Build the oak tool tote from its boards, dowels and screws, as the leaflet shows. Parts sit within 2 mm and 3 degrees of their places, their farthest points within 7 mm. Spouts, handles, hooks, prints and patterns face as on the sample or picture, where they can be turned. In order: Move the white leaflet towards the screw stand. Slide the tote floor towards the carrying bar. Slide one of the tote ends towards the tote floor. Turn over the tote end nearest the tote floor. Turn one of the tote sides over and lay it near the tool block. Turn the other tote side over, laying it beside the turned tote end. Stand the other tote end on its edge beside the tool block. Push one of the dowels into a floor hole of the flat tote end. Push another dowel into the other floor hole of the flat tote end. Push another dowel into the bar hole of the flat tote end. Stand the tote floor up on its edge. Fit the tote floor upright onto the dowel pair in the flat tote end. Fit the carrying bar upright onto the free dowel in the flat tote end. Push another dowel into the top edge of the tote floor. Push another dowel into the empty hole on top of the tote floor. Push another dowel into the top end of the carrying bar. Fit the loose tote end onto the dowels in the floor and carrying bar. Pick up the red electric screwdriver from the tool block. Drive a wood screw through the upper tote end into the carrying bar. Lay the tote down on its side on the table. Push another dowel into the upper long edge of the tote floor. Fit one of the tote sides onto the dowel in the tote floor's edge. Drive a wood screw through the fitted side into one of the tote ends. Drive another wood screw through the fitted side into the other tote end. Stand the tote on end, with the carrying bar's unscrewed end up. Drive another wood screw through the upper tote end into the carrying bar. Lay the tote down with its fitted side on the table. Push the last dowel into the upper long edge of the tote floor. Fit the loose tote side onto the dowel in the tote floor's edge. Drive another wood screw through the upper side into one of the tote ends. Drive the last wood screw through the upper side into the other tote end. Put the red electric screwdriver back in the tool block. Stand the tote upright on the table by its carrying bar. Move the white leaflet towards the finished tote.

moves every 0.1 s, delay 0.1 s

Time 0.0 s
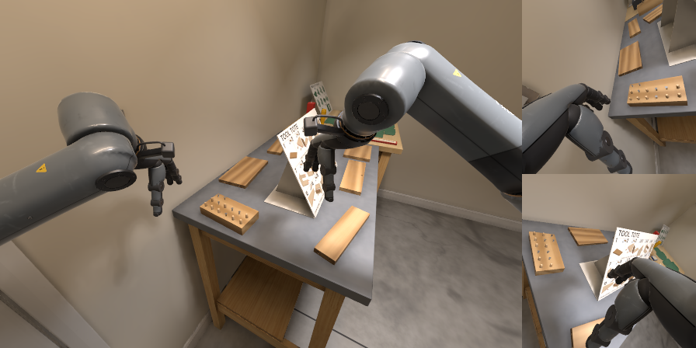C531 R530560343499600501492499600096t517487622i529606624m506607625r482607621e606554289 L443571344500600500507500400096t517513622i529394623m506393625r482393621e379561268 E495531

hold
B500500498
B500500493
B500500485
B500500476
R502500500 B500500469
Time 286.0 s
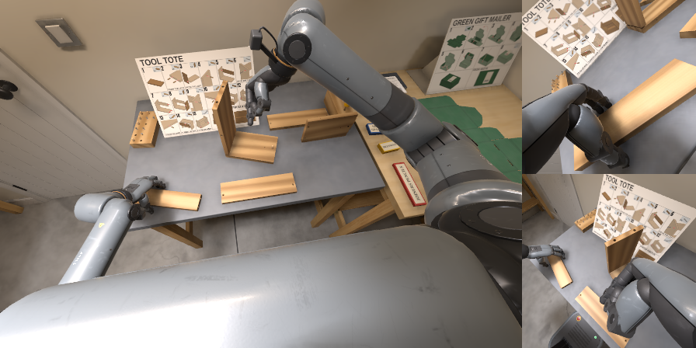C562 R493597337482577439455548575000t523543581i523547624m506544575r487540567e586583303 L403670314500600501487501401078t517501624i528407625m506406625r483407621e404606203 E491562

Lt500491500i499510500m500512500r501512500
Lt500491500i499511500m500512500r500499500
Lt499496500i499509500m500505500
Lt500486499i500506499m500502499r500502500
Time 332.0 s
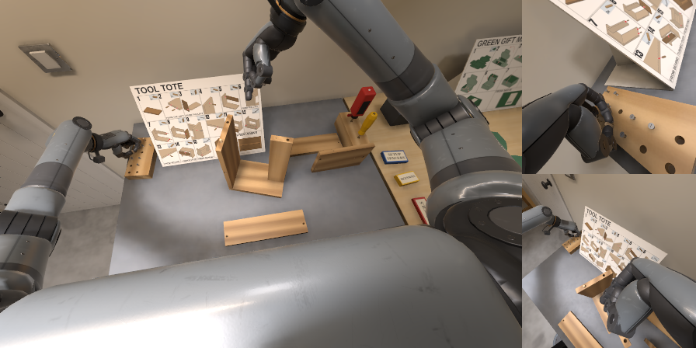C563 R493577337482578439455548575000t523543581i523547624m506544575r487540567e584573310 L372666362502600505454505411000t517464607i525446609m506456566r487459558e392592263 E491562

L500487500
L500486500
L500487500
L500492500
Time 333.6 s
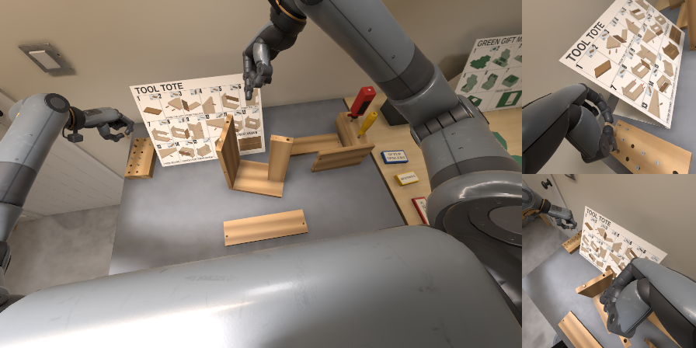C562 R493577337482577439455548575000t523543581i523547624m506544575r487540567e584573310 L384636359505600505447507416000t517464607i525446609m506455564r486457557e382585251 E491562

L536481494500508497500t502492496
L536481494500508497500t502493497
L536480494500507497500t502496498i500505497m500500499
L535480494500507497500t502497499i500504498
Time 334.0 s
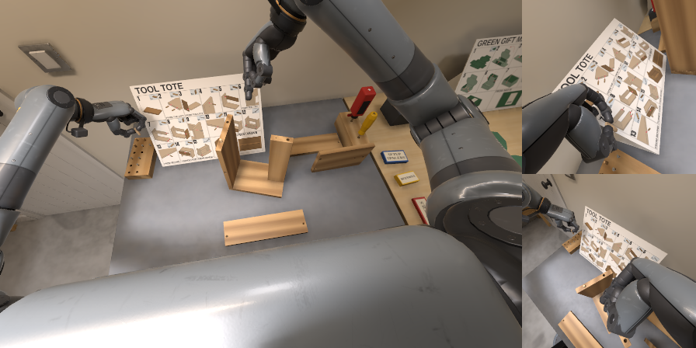C562 R493577337482577439455548575000t523543581i523547624m506544575r487540567e584573310 L400628356509599504438509422000t517464607i525446609m506455564r486457557e381585249 E491562

L535480494500508497500
L536480494500508497500t501497499m500500501
L536480495500507497500
L536480495500507497500
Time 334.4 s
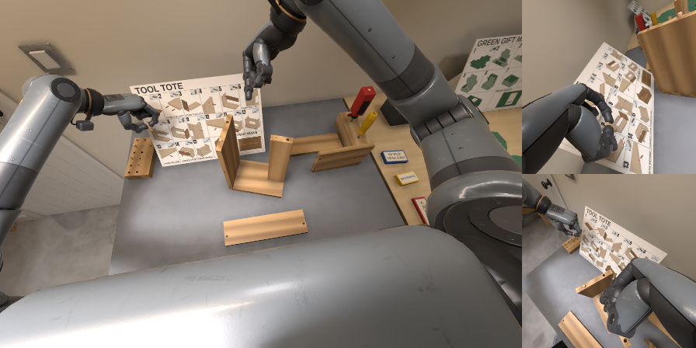C562 R493577337482578439455548575000t523543581i523547624m506544575r487540567e584573310 L415620353513599503430512430000t518465607i525446609m506455563r486457557e381585249 E491562

L536481494500507497500
L537481494500507497500
L537481494500507498500
L537483495501506499500
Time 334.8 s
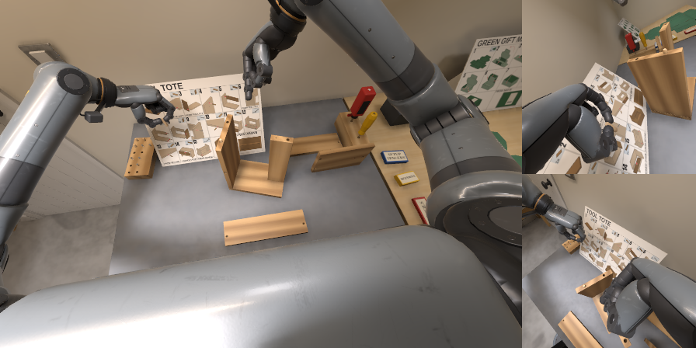C562 R493577337482578439455548575000t523543581i523547624m506544575r487540567e584573310 L431611350517599501424514437000t518465607i525446609m506455564r486457557e382585251 E491562

L538485496501504500500t501496499i500505497m500500499
L540487497500502501500t501495498i499506496
L541490498500501502500
L542492499500500504500
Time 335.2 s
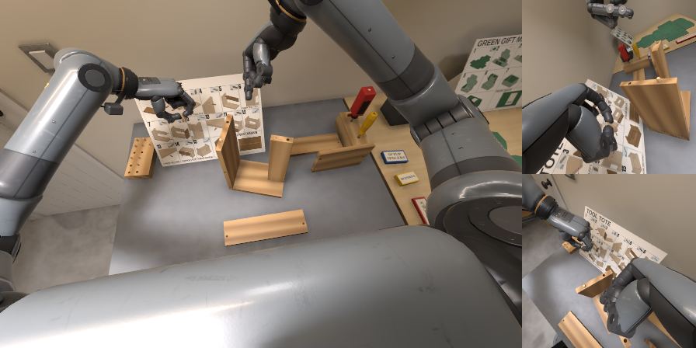C562 R493577337482578440455548575000t523543581i523547624m506544575r487540567e584573310 L447605348516599501420514441000t517465607i525446609m506455563r486457557e384585256 E491562

L543493499501498505500
L542494499501498505500t501496499i499505498
L541495499501498505500m500500501
L536495500501498505500
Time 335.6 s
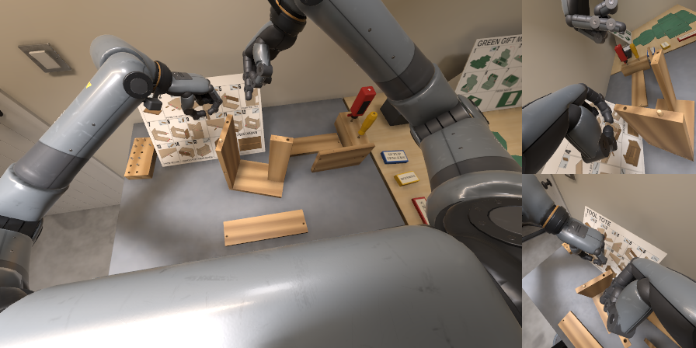C562 R493577337482578440455548575000t523543581i523547624m506544575r487540567e584573310 L465602348509600502421508440000t517465607i525446609m506455563r486457557e388585265 E491562

L529496499501498504500
L516498499500499502500
L505499499
L499500500
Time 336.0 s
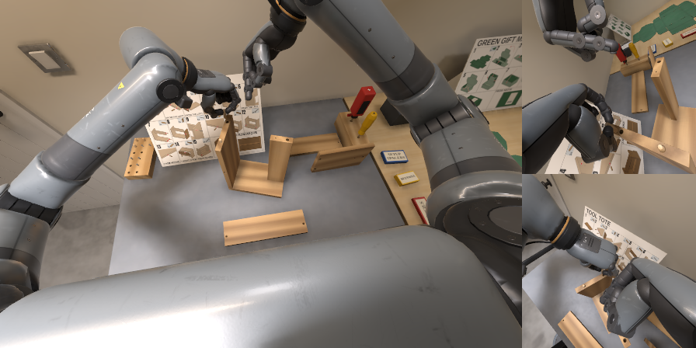C563 R493577337482578439455548575000t523543581i523547624m506544575r487540567e584573310 L475601348504600503422505438000t517465607i524447610m506455564r486457557e393585272 E491562

hold
hold
hold
L501502499501500499500
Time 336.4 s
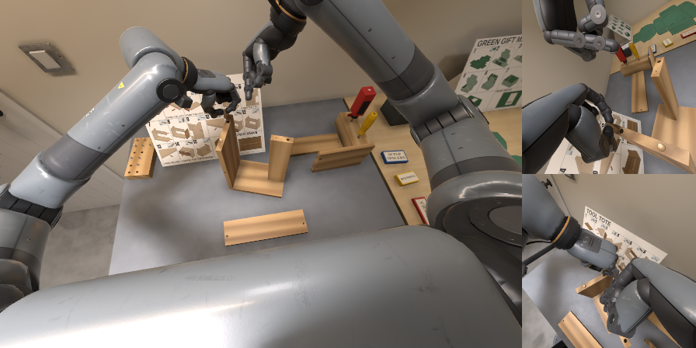C562 R493577337482578440455548575000t523543581i523547624m506544575r487540567e584573310 L475601348505600503422505438000t517465607i524447610m506455564r486457557e394585273 E491562

L501504498503500499500
L501505498503500499500
L501505498503500499500
L501505498
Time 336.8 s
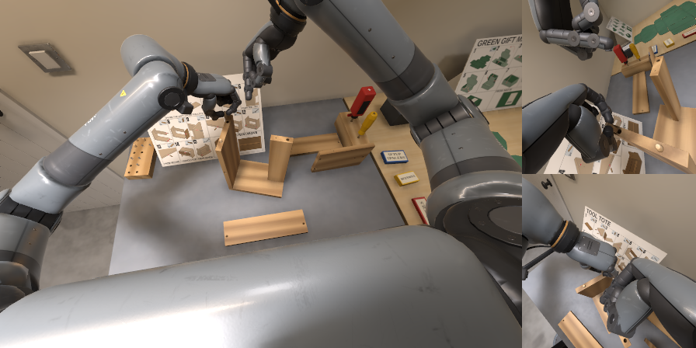C562 R493577337482578439455548575000t523543581i523547624m506544575r487540567e584573310 L475603347506600506422508438000t517465607i524447610m506455564r486457557e393587271 E491562

L501505499
L501504501
L501503502
L500502502
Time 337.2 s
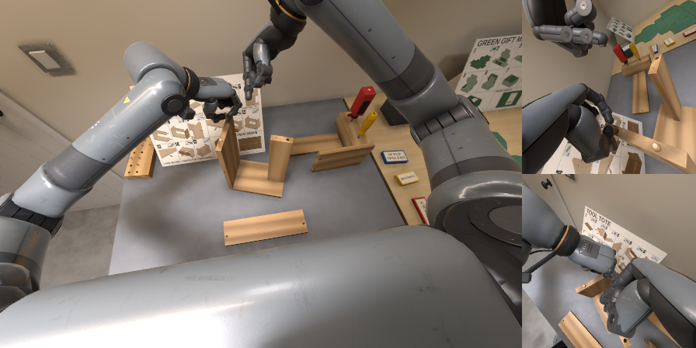C562 R493577337482578439455548575000t523543581i523547624m506544575r487540567e584573310 L476605347506600507422509438000t517465607i524447610m506455564r486457557e393588269 E491562

L500503501
L500504500500500499500
L500504499
Lt502495498i500505496
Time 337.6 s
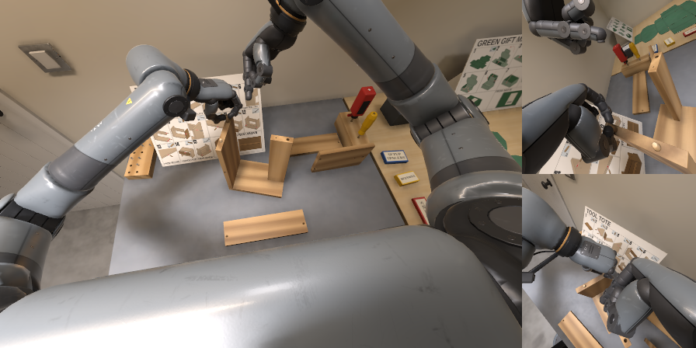C562 R493577338482578440455548575000t523543581i523547624m506544575r487540567e584573310 L476606348507599507422510438000t517465607i524447609m506455564r486457557e394588269 E491562

Lt502494498i499506496
Lt502493497i499507495
hold
Lt502494498i500506496
Lt501498499i500502499
Lt500501500i500499500
Lt500502500
Lt500502500i500498500
Lt500503500i500497500
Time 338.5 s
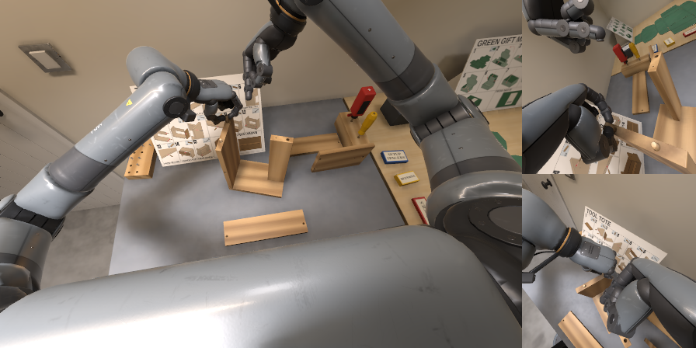C562 R493577337482578440455548575000t523543581i523547624m506544575r487540567e584573310 L476606347507599507422510438000t517466607i525446609m506455564r486457557e394589269 E491562

Lt500504500i500496500
Li500496500m500500501r500500501
Lt500501500i500496500m500501505r500501505
Lt500498501m500502507r500502506
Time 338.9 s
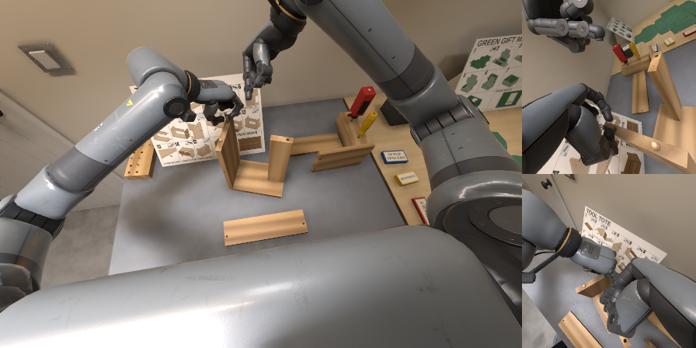C563 R493577337482578439455548575000t523543581i523547624m506544575r487540567e584573310 L476607347507599507422510438005t517470607i525441609m506455564r486457557e394589269 E491562

Lm500501507r500502507
Lt500499500m500500505r500501505
L500500500m500499504
Lr500500502
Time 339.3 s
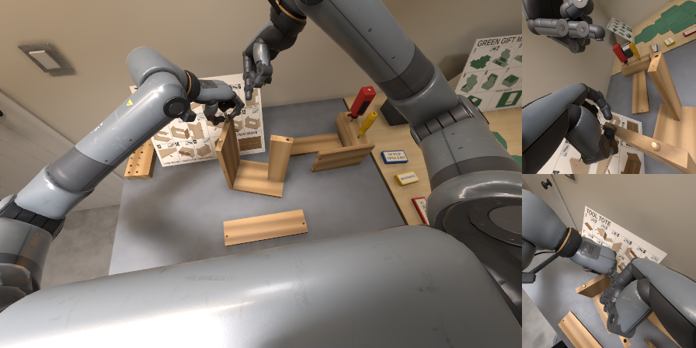C562 R493577337482578439455548575000t523543581i523547624m506544575r487540567e584573310 L476607347507599507422510438004t517468608i525439609m506457572r487460565e394589269 E491562

Lm500500501
L500498500
L500490500
L499483499499500501500
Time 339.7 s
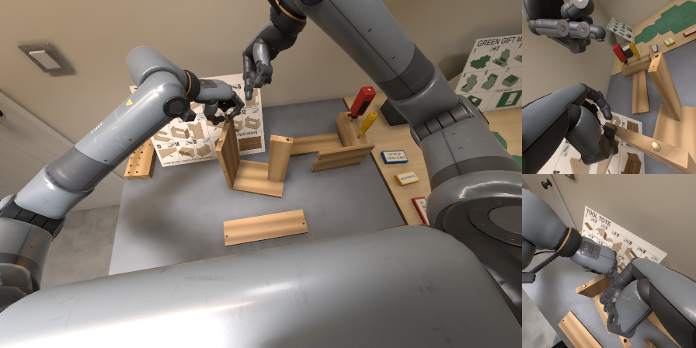C562 R493577337482578439455548575000t523543581i523547624m506544575r487540567e584573310 L476606347507599507422510438005t517469608i525439609m506456575r487460567e394588269 E491562

L496485498498500503500
L493492496496500504500
L491497496495500504500
L491498496496500504500
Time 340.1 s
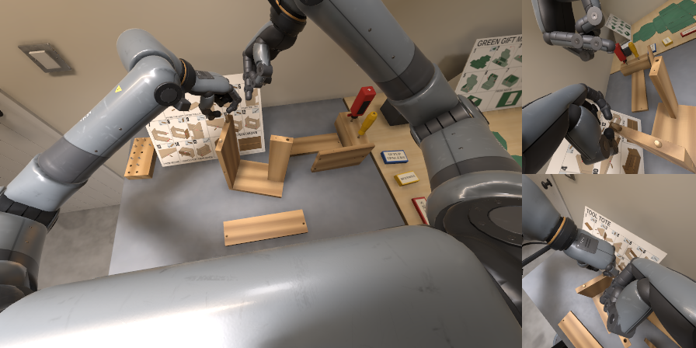C562 R493577337482578439455548575000t523543581i523547624m506544575r487540567e584573310 L473601346503600503422504438005t517469608i525439609m506456575r487460567e393585271 E491562

L494502498
L498506499499500501500
L500509499
L500508499
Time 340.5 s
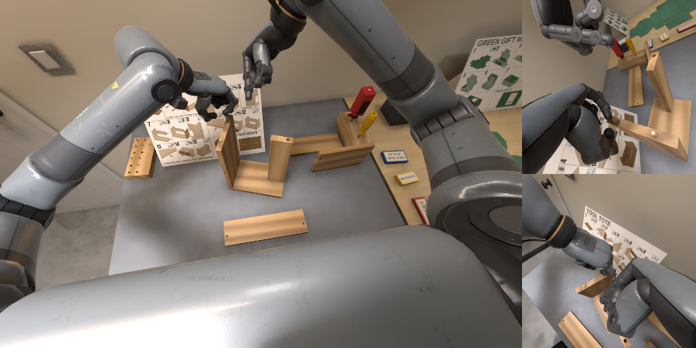C562 R493577337482578439455548575000t523543581i523547624m506544575r487540567e584573310 L471602345500600500422500438005t517469608i525439609m506456575r487460567e392584272 E491562

L500505500
hold
hold
L500503500
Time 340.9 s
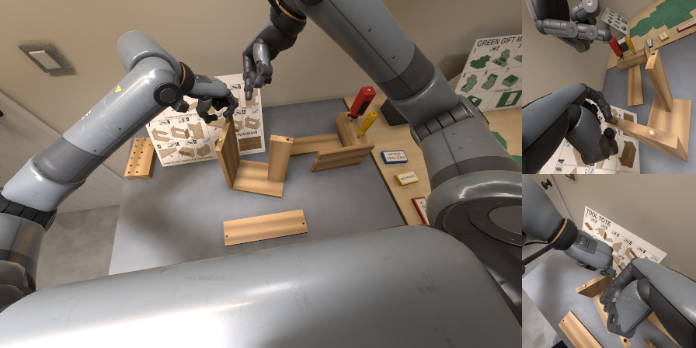C562 R493577338482578440455548575000t523543581i523547624m506544575r487540567e584573310 L471604346500600500422500438004t517469608i525439608m506456575r487460567e392585271 E491562

L500507500
L500511500i500499501
L500513500
L500515500i500498502
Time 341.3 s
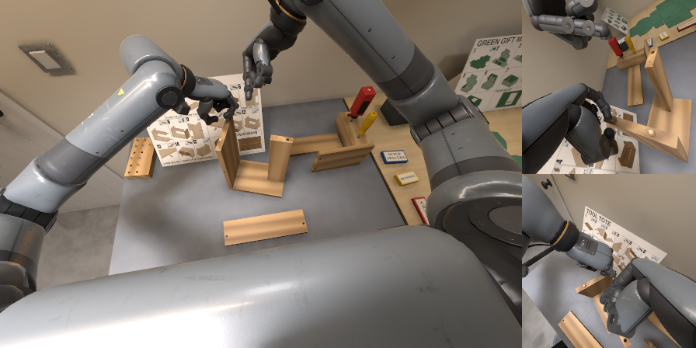C562 R493577338482578440455548575000t523543581i523547624m506544575r487540567e584573310 L471606346500600501422501438004t517469608i525440607m506456575r487460567e392585271 E491562

L499516500
L499517500
L499519500i500496504
L499520499i500495505
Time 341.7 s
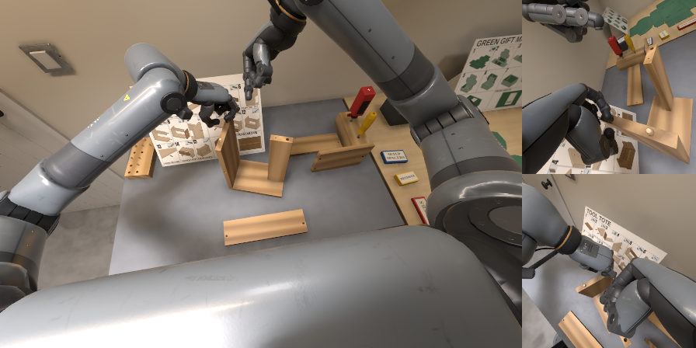C562 R493577338482578440455548575000t523543581i523547624m506544575r487540567e584573310 L472608347501600502422502438003t517469607i525442605m506456575r487460567e392587270 E491562

L498519499i500493507
Li500492509
Li500491510
Li500490511
L497517499t500502500i501486511
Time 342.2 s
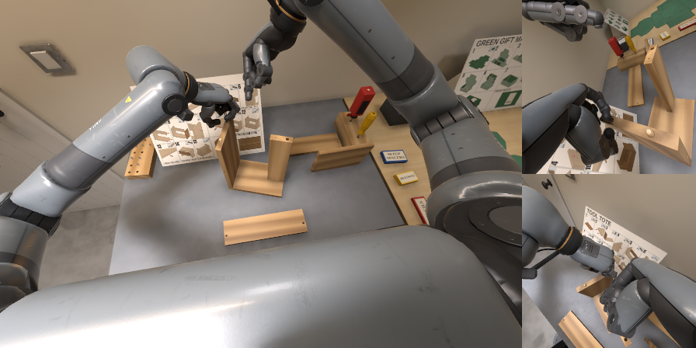C562 R493577338482578440455548575000t523543581i523547624m506544575r487540567e584573311 L472609347502600502422503438003t517469607i525443604m506456575r487460567e393587270 E491562

L497508498i501485511
L497498498i501484511
L497486500i501485509
L496477502499499501500
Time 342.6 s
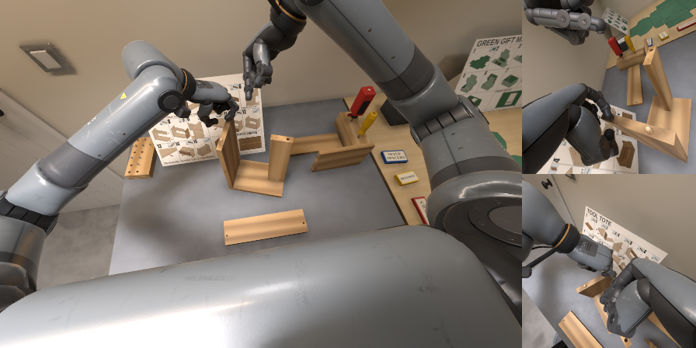C562 R493577338482578440455548575000t523543581i523547624m506544575r487540567e584573310 L471606346501600501422501438009t517470607i526434613m506456575r487460567e393586270 E491562

L483478504500492501500i500500499
L467486506500486501500i499509494
L458495507501482500500i499510494
L455499508501482500500
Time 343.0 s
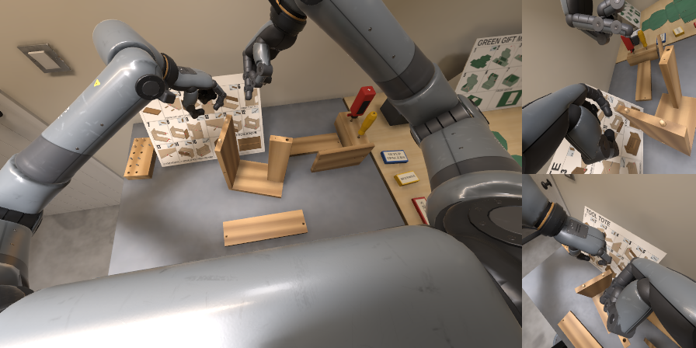C563 R493577337482577439455548575000t523543581i523547624m506544575r487540567e583573310 L461599348500600500431500428010t517471607i526433612m506456575r487460567e388583269 E491562

L455500509501482500500i500502498
L456500510501481500500
L458500509500481501500
L457500508500481501500
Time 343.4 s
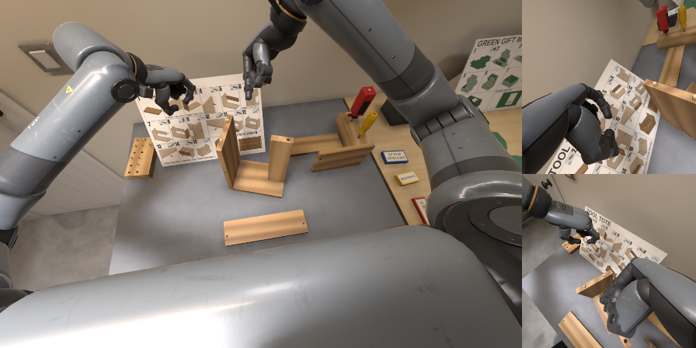C563 R493577337482577439455548575000t523543581i523547624m506544575r487540567e584573310 L443599352500600502454502411008t517470607i525437609m506456575r487460567e384581260 E491562

L456500508501482501500
L456501508501482500500
L457500509501482500500
L457500509501481500500
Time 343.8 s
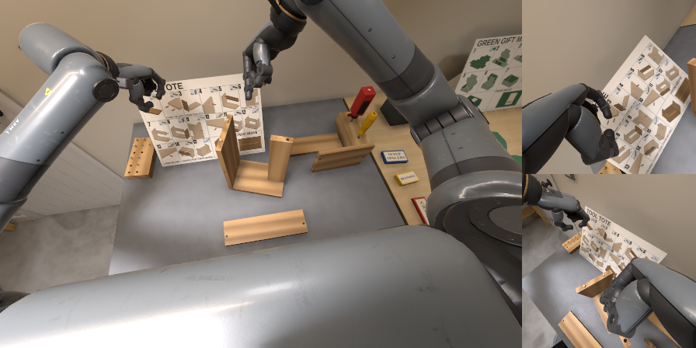C562 R493577338482578440455548575000t523543581i523547624m506544575r487540567e584573310 L424599356500600502479502402008t517470607i525437609m506456575r487460567e381580255 E491562

L457500509501481501500
L457502508501482501500
L457507508501482500500
L458515508501482500500
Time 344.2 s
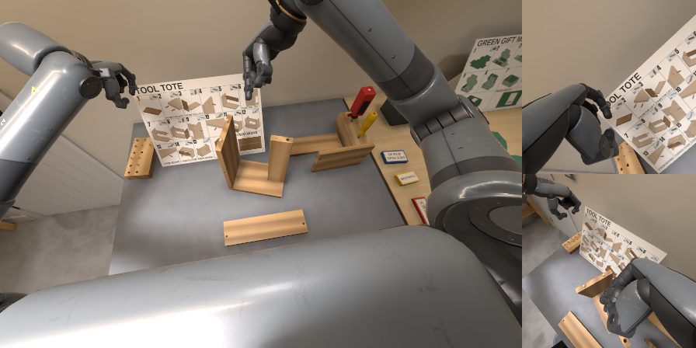C563 R493577337482578439455548575000t523543581i523547624m506544575r487540567e584573310 L405600360499600504507504400008t517470607i525437609m506456575r487460567e379579252 E491562

L463528507500484501500
L470540506500487501500
L476547505501489501500
L479548504501491501500e507514496
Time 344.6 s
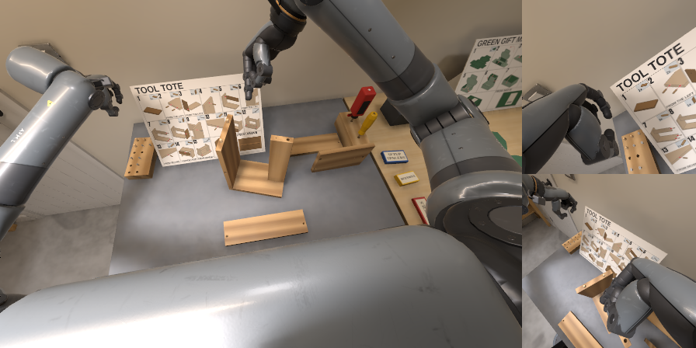C563 R493577337482578440455548575000t523543581i523547624m506544575r487540567e584573310 L391613363498600503529504404008t517470607i525437609m506456575r487460567e381583251 E491562

L480549503501491500500e508513498
L480550503501491500500
L480551503500492501500
L481549504500492501500
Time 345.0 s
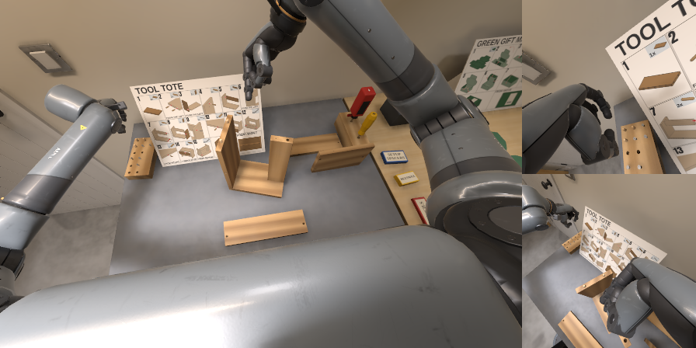C562 R493578337482578440455548575000t523543581i523547624m506544575r487540567e584573310 L381634365498600504542504409008t517471607i525437609m506456575r487460567e384589250 E491562

L481548504501492500500
L482546504501492500500
L486538503501493501500
L490527502501495501500
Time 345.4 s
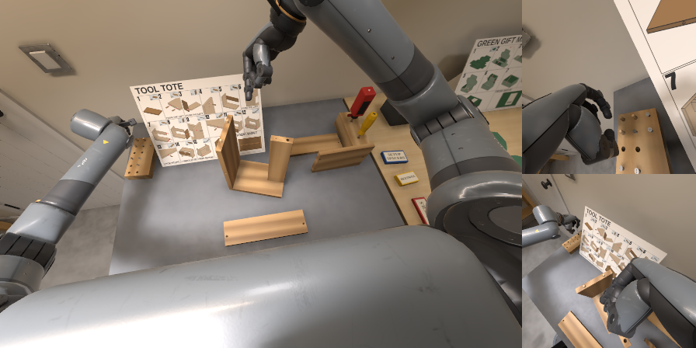C563 R493578337482578440455548575000t523543581i523547624m506544575r487540567e584573310 L373654367498600504552504415008t517471607i525437609m506456575r487460567e390595254 E491562

L494515501
hold
hold
hold
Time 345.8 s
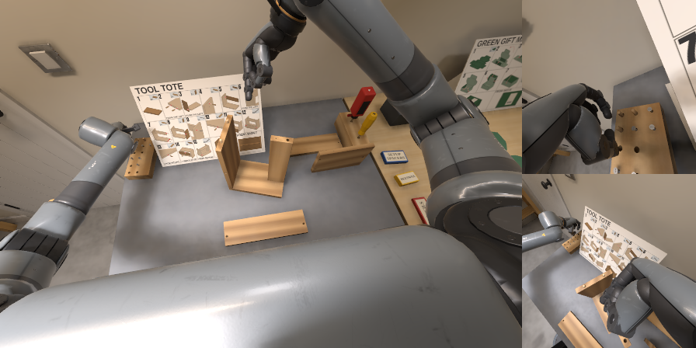C563 R493578337482578440455548575000t523543581i523547624m506544575r487540567e584573310 L371660367497600504555505416008t517471607i525437609m506456575r487460567e394598256 E491562

L501507500
L501515501
L501516501
L501512500500499499500
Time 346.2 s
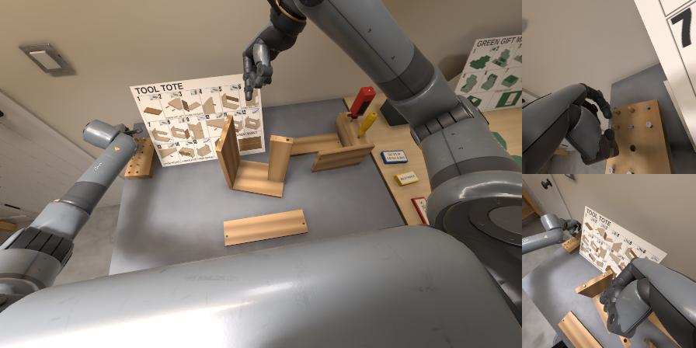C562 R493578337482578440455548575000t523543581i523547624m506544575r487540567e584573310 L371663368497600504555505416008t517471607i525437609m506456575r487460567e395598257 E491562

L501510499
L500509499500500500500
hold
hold
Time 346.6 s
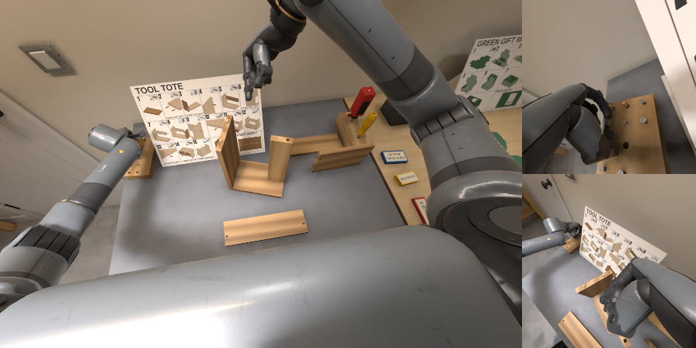C562 R493578337482578440455548575000t523543581i523547624m506544575r487540567e584573310 L371668367497600504555505417008t517470607i525437609m506456575r487460567e397600258 E491562

L500500500
hold
hold
hold
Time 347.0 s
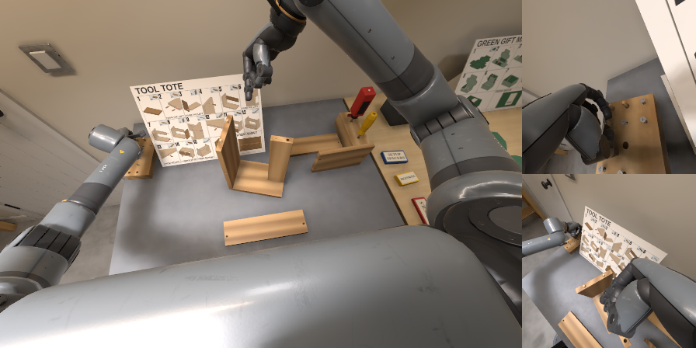C562 R493578337482578439455548575000t523543581i523547624m506544575r487540567e584573310 L371668368497600504555505417008t517471607i525437609m506456575r487460567e397600258 E491562

hold
L500501500
hold
hold
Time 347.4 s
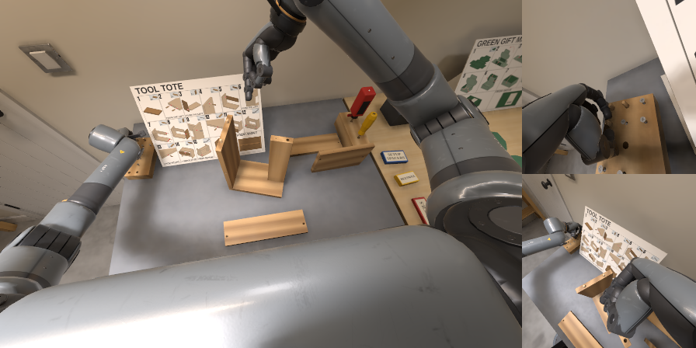C562 R493578337482578440455548575000t523543581i523547624m506544575r487540567e584573310 L371668368497600504555505417008t517471607i525437609m506456575r487460567e397600258 E491562

hold
hold
hold
Li500501500
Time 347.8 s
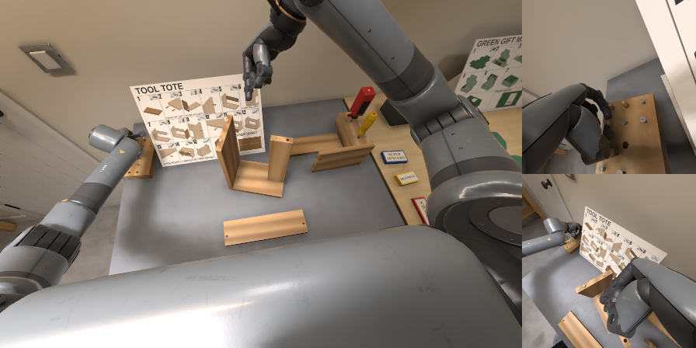C562 R493578337482578440455548575000t523543581i523547624m506544575r487540567e584573310 L371668368497600504555505417008t517470607i525437609m506456575r487460567e397600258 E491562

hold
L500500500t501500501
L500499500
hold
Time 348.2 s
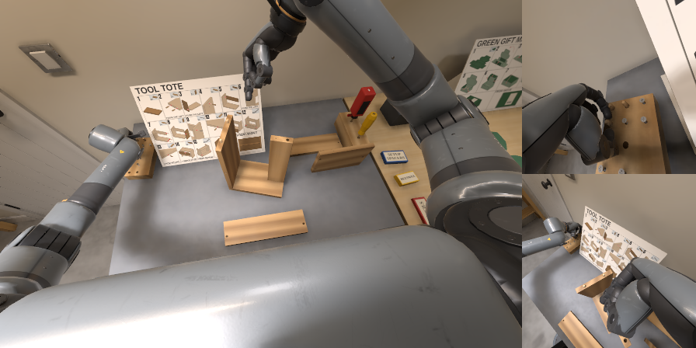C562 R493578337482578440455548575000t523543581i523547624m506544575r487540567e584573310 L371668368497600504555505417007t517470608i525437609m506456575r487460567e397600258 E491562

L500499500
hold
hold
hold
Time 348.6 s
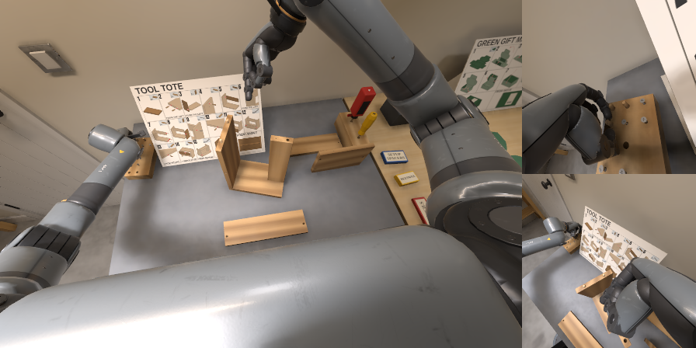C562 R493578337482578439455548575000t523543581i523547624m506544575r487540567e584573310 L371667367497600504555505417007t518470608i525437609m506456575r487460567e397600258 E491562

Lt499495499i499505500
hold
Li500505500
Lt500498500i499505500
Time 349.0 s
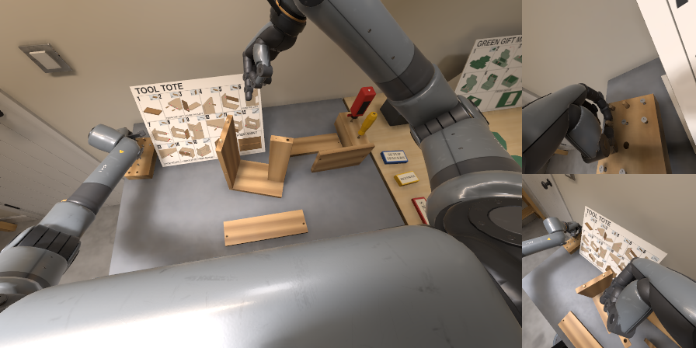C562 R493578337482578439455548575000t523543581i523547624m506544575r487540567e584573310 L371667367497600504555505417001t517466607i525441609m506456575r487460567e397600258 E491562

Lt500498500i499505500
Lt500498500i500500499
Lt500501500i500501499
Lt501498499i500504498m500500499r500500499
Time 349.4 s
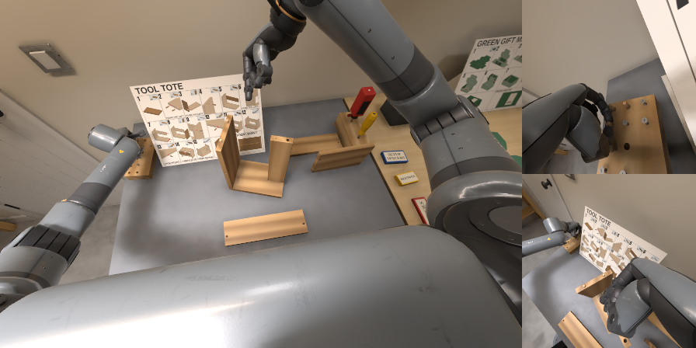C563 R493578337482578439455548575000t523543581i523547624m506544575r487540567e584573310 L371667368497600504555505417000t517465608i525444609m506456575r487460567e397600258 E491562

Lt501495497i499508496m500500497r500500497
Lt501492496i499509495
Lm500500497r500500497
Lt502492497i499508496m500500497r500500497
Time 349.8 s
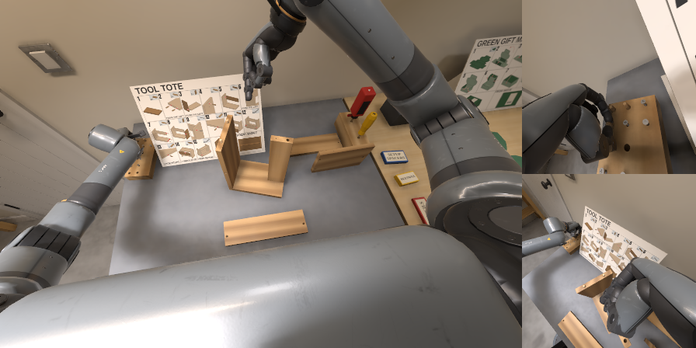C563 R493578337482578439455548575000t523543581i523547624m506544575r487540567e584573310 L371667367497600504555505417000t516464606i525446608m506456572r487460564e397600258 E491562

Lm500500497r500500497
Lm500500497r500500497
Li499508495m500500497r500500497
L500499499
